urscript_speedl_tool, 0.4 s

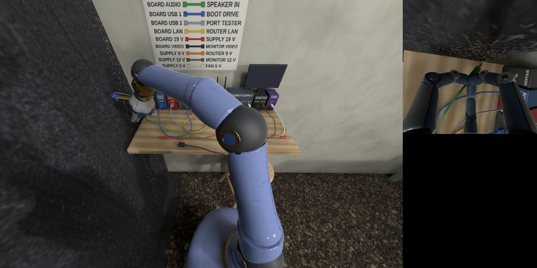R -270 360 487, -42 85 31, 36 -16 92, 0, tips 0 -9 132, 6 3 129, -6 6 134. Base. Head 0 44. Camera 439, 0 69 72, 100 0 0

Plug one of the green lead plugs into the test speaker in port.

speedl(in_tool([0.036, 0.099, 0.044, -0.41, 0.06, 0.93]), a=5)
rq_move(255)
set_thumb([0.000, 0.003, 0.000])
set_index([0.000, 0.000, 0.000])
set_middle([0.002, -0.002, -0.002])
set_base([0.000, 0.000, 0.000])
set_head([0.00, 0.00])
